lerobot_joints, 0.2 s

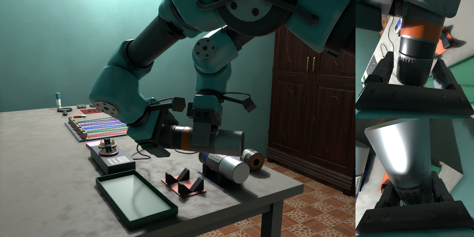R joints -21 47 88 8 49 2, 636 12 142, -11 41 -91, -23 88 42, 58. L joints -9 57 62 31 70 4, 730 36 144, -16 -73 -66, -19 68 -71, 78. Camera 297 616 359, 55 -80 -23, -83 -56 0
{"right_j1.pos": -21.2, "right_j2.pos": 47.2, "right_j3.pos": 87.9, "right_j4.pos": 8.2, "right_j5.pos": 49.4, "right_j6.pos": 2.0, "right_grip.pos": 61, "left_j1.pos": -9.0, "left_j2.pos": 56.9, "left_j3.pos": 62.3, "left_j4.pos": 30.6, "left_j5.pos": 69.5, "left_j6.pos": 4.3, "left_grip.pos": 83}

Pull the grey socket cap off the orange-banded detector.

{"right_j1.pos": -21.2, "right_j2.pos": 47.0, "right_j3.pos": 87.8, "right_j4.pos": 8.3, "right_j5.pos": 49.5, "right_j6.pos": 2.0, "right_grip.pos": 51, "left_j1.pos": -9.2, "left_j2.pos": 57.3, "left_j3.pos": 62.3, "left_j4.pos": 30.7, "left_j5.pos": 69.1, "left_j6.pos": 4.3, "left_grip.pos": 83}
